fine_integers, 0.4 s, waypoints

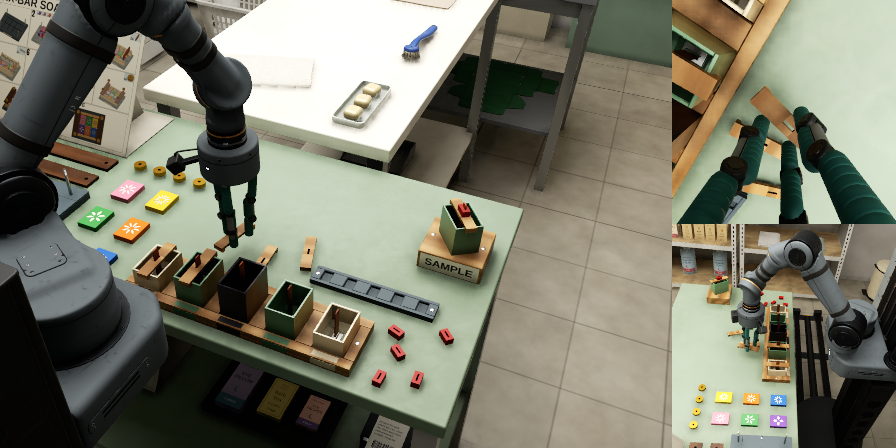R 456 5 62, 1 0 -100, 21 98 0, 30. Base. Camera -326 -527 847, 71 31 -63, 42 -91 3
45623,544,6201,3300,31107,1,2991,0,0,0

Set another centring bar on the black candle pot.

41539,-2527,14282,2135,31312,-21,90,4,1,0
